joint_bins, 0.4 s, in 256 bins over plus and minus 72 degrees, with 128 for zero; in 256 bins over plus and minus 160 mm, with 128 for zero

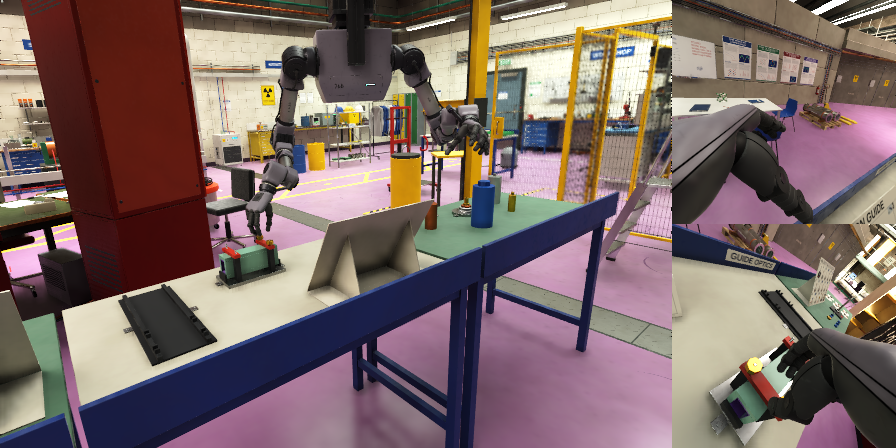R joints -34 12 106 -23 -48 60, 265 -389 154, -1 0 -100, 77 -63 0, 36, tips 15 21 124, 23 72 125, 5 73 126, -11 40 66, -27 38 59. L joints -18 30 132 29 -41 52, 459 262 427, 40 -63 -66, -92 -32 -24, 96, tips 15 12 123, 26 -105 124, 5 -106 125, -16 -106 122, -40 -102 103. Torso joints 764. Base. Camera 1669 -280 569, -95 11 -28, 12 99 -4

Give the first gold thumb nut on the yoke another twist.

130 139 130 172 141 65 97 128 128 128 128 128 128 128 128 128 128 128 128 128 128 128 128 128 128 128 128 128 255 128 128 128 128 128 128 128 128 128 128 128 128 128 128 128 128 128 128 128
